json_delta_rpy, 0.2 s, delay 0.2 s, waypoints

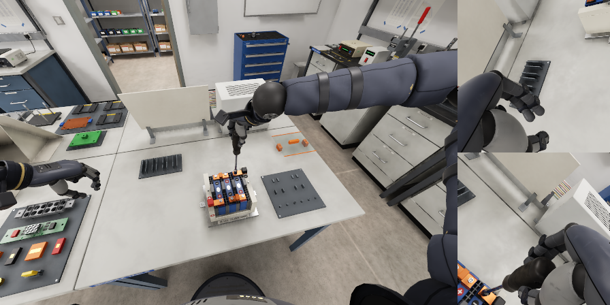R 521 -55 303, 0 0 -100, 94 35 0, 23, tips 15 28 124, 23 66 125, 5 65 125, -10 43 56, -22 42 51. L 392 400 243, -1 0 -100, -82 57 1, 19, tips 15 -30 124, 24 -64 125, 7 -64 125, -10 -40 66, -22 -39 60. Base. Camera 129 -4 675, 67 -4 -74, -5 -100 0

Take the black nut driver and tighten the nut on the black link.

{"right": {"position": {"x": 0.9, "y": 1.5, "z": 0.5}, "rotation": {"roll": -0.1, "pitch": -0.3, "yaw": -47.5}, "grip": 0.09, "thumb": {"thumb_x": 2.5, "thumb_y": 21.5, "thumb_z": -6.6}, "index": {"index_x": -1.5, "index_y": -11.4, "index_z": -3.2}, "middle": {"middle_x": 0.5, "middle_y": -10.2, "middle_z": -3.7}, "ring": {"ring_x": -0.1, "ring_y": 0.9, "ring_z": -0.4}, "little": {"little_x": 0.5, "little_y": -0.4, "little_z": 0.3}}, "left": {"position": {"x": 0.0, "y": -0.3, "z": -0.5}, "thumb": {"thumb_x": 0.2, "thumb_y": 0.0, "thumb_z": 0.0}, "index": {"index_x": 0.1, "index_y": -0.1, "index_z": -0.6}, "middle": {"middle_x": -0.1, "middle_y": 0.8, "middle_z": 0.0}, "ring": {"ring_x": -0.1, "ring_y": 0.0, "ring_z": -0.1}, "little": {"little_x": 0.3, "little_y": 0.1, "little_z": 0.0}}, "base": {"forward": 0.1, "left": 0.0, "turn_left": 0.0}}
